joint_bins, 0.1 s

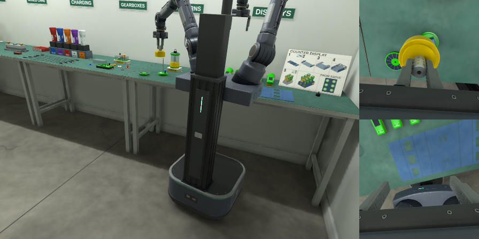R joints -37 30 19 74 -21 93 56, 373 55 1184, 0 0 -100, 0 -100 0, 110. L joints 45 20 -20 78 -3 65 -53, 273 640 997, 0 0 -100, 16 -99 0, 23. Torso joints 529. Base. Camera -1269 -478 1266, 78 45 -43, 52 -85 5

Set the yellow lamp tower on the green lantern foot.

128 128 128 128 128 128 128 255 126 126 128 137 126 121 131 29 128 128 128 128
